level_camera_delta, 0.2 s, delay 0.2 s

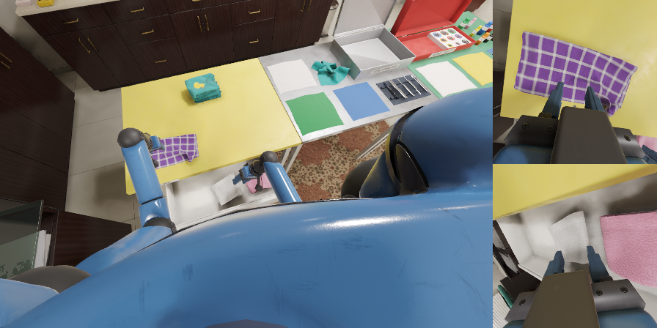R -37 852 299, -56 82 -12, 77 57 27, 46. L -409 717 406, -12 92 36, 95 1 31, 43. Base. Camera 1637, 0 91 42, 100 0 0

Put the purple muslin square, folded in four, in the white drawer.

R492472495518504482504 B500500500
